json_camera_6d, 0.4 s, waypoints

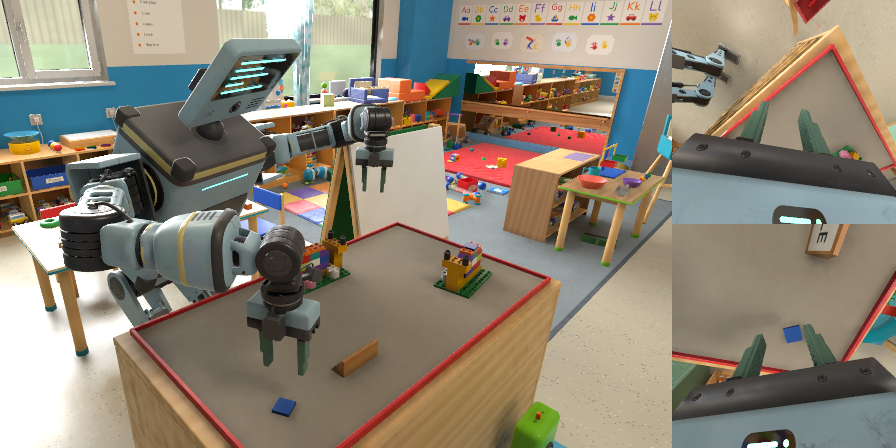R -87 236 781, -1 92 39, 94 15 -31, 54. L 115 -112 1406, -2 93 38, 99 7 -13, 42. Base. Camera 598, 2 -92 -38
{"right": {"position": [-0.087, 0.236, 0.781], "rotation": [0.339, -0.365, 0.867, 0.941, 0.145, -0.306], "gripper": 0.054}, "left": {"position": [0.115, -0.112, 1.406], "rotation": [0.152, -0.370, 0.917, 0.988, 0.075, -0.133], "gripper": 0.042}, "base": [0.000, 0.000, 0.000]}

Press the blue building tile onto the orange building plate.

{"right": {"position": [-0.087, 0.266, 0.761], "rotation": [0.332, -0.362, 0.871, 0.943, 0.139, -0.301], "gripper": 0.054}, "left": {"position": [0.115, -0.113, 1.406], "rotation": [0.152, -0.371, 0.916, 0.988, 0.080, -0.131], "gripper": 0.042}, "base": [0.000, 0.000, 0.000]}
